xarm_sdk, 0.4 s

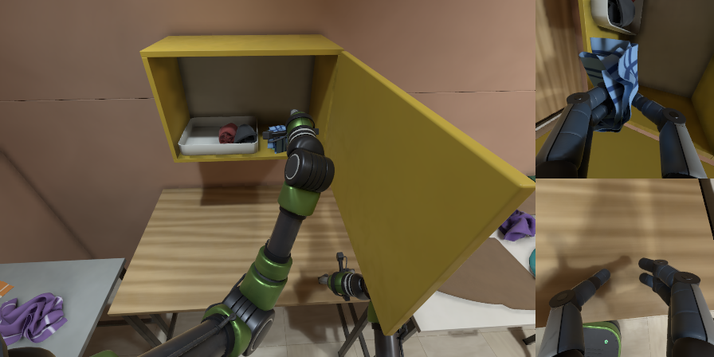R 547 -166 819, 61 1 -79, 19 -97 14, 39, tips 0 -29 145, 12 27 147, -12 28 146. L 710 18 1273, 89 16 -43, 42 7 90, 0, tips 0 9 143, 12 -7 145, -12 -7 145. Base. Head 7 39. Camera 119 10 1575, 77 10 -63, 13 -99 0
right.set_servo_cartesian([547.5, -166.0, 818.7, 170.2, -36.4, 16.9])
right.set_gripper_position(264)
right.move_thumb(0.0, -28.8, 145.3)
right.move_index(11.5, 27.2, 147.0)
right.move_middle(-11.5, 27.6, 146.4)
left.set_servo_cartesian([709.8, 18.2, 1273.5, 115.3, -0.3, 100.2])
left.set_gripper_position(0)
left.move_thumb(0.0, 9.1, 142.8)
left.move_index(11.5, -7.5, 145.0)
left.move_middle(-11.5, -6.8, 144.9)
base.move(0.0, 0.0, 0.0)
head.move(7.3, 39.0)

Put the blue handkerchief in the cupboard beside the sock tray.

right.set_servo_cartesian([547.5, -165.7, 818.8, 170.2, -36.4, 16.9])
right.set_gripper_position(263)
right.move_thumb(0.0, -28.4, 146.1)
right.move_index(11.5, 27.3, 146.9)
right.move_middle(-11.5, 27.7, 146.7)
left.set_servo_cartesian([779.0, 21.8, 1291.1, 115.1, -0.2, 100.0])
left.move_thumb(0.0, 4.4, 140.9)
left.move_index(11.5, -3.4, 143.5)
left.move_middle(-11.5, -4.0, 143.3)
base.move(0.2, 0.0, 0.0)
